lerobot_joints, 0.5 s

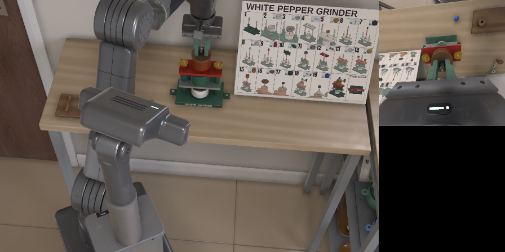R joints 44 35 72 0 73 -15, 395 -421 201, 0 0 -100, 49 87 0, 18. Torso joints 467. Base. Camera -630 86 1372, 54 -25 -80, -41 -91 1
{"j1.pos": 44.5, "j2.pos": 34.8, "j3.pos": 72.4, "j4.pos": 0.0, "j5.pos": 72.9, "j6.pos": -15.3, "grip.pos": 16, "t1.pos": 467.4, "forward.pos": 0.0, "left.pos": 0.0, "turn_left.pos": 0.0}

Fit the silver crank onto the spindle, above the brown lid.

{"j1.pos": 44.5, "j2.pos": 34.3, "j3.pos": 72.0, "j4.pos": 0.1, "j5.pos": 73.6, "j6.pos": -15.5, "grip.pos": 25, "t1.pos": 467.4, "forward.pos": -0.1, "left.pos": 0.0, "turn_left.pos": 0.0}
